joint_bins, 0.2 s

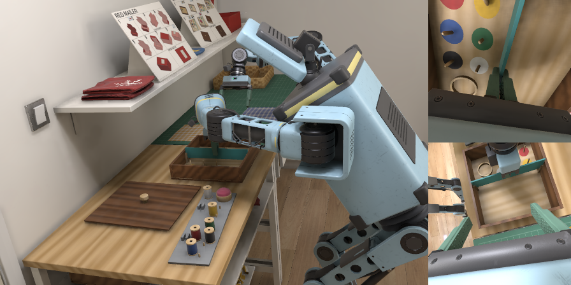R joints -14 125 48 93 145 -71 -72, 529 -278 212, -2 56 -83, 100 4 0, 110. L joints 124 -12 -94 52 -87 87 -111, 561 -111 61, 0 -1 -100, 9 -100 1, 4. Torso joints 307. Base. Camera -145 1347 749, 41 -84 -37, -91 -39 -11

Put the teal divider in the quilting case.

128 128 128 128 128 128 128 255 125 128 126 127 126 125 128 0 128 128 128 128
